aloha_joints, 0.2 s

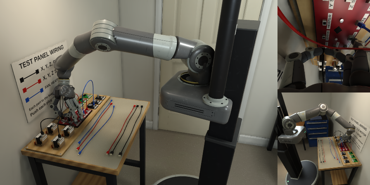R joints -37 72 -46 73 -85 -81 -15, 689 219 46, -9 31 -95, -98 -22 2, 4, tips 0 -16 159, 30 95 176, 0 12 161, -30 94 177. Torso joints 844. Base. Camera -155 898 694, 43 -78 -45, -88 -48 -1
[-0.648, 1.258, -0.797, 1.275, -1.491, -1.414, -0.261, 0.03, 0.000, -0.016, 0.159, 0.030, 0.095, 0.176, 0.000, 0.012, 0.161, -0.030, 0.094, 0.177, 0.844, 0.000, 0.000, 0.000]

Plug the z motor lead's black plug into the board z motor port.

[-0.646, 1.260, -0.797, 1.270, -1.491, -1.414, -0.260, 0.00, 0.000, 0.000, 0.148, 0.030, 0.094, 0.176, 0.000, -0.011, 0.145, -0.030, 0.095, 0.176, 0.844, 0.000, 0.000, 0.000]
